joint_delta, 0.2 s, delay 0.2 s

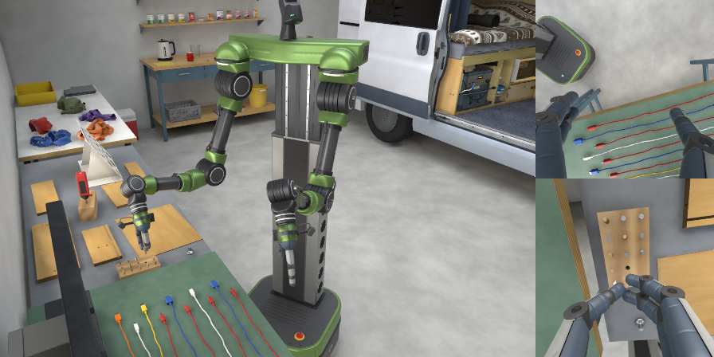R joints 21 16 88 39 -93 107, 569 -333 112, 0 0 -100, -54 -84 0, 0, tips 0 -7 144, 12 10 147, -12 3 144. L joints 0 17 109 -23 -92 -154, 576 272 238, -3 4 -100, 82 57 -1, 125, tips 0 72 145, 12 -70 147, -12 -71 146. Torso joints 661. Base. Camera 1541 730 1045, -79 -43 -43, -48 88 -1

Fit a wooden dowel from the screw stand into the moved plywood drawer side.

R495504521500483521500t500506497i500492497m500498499 L500500500500500500501t500500500i500500500m500500500 B500500500
